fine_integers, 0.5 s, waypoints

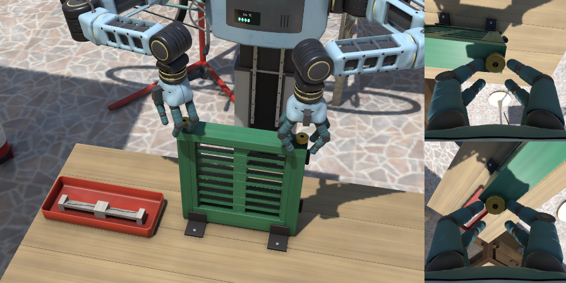R 444 -146 1103, 0 0 -100, 71 71 0, 33, tips 18 -24 131, 19 25 131, -19 24 131, -19 -24 131. L 449 142 1102, 0 0 -100, -10 99 0, 33, tips 19 25 131, 19 -25 131, -19 -24 131, -19 24 131. Base. Camera 1379 158 1987, -70 -17 -69, -22 98 -2
44406,-14611,110285,-12033,-29010,-46,3251,1830,-2419,13104,1857,2452,13104,-1857,2373,13060,-1857,-2416,13073,44898,14207,110245,1575,-31369,-16,3312,1887,2461,13081,1857,-2471,13130,-1857,-2428,13083,-1857,2440,13078,0,0,0

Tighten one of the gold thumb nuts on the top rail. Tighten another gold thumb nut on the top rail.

44425,-14606,110282,-11834,-29104,-56,1854,1830,-1918,13104,1857,1652,13104,-1857,1673,13060,-1857,-1666,13073,44903,14194,110272,1762,-31357,-22,1872,1887,1711,13082,1857,-1871,13130,-1857,-1678,13083,-1857,1690,13078,16,2,0
